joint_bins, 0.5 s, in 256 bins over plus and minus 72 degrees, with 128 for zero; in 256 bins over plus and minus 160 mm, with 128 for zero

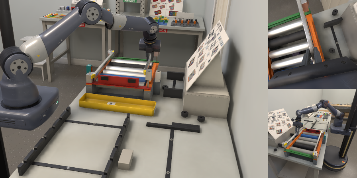R joints -41 65 34 20 65 -55, 545 521 167, 0 42 -91, 100 0 0, 15. Torso joints 570. Base. Camera 701 -983 666, -14 90 -42, 98 17 3

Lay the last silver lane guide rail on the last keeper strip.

128 131 130 129 123 126 0 128 128 128 128
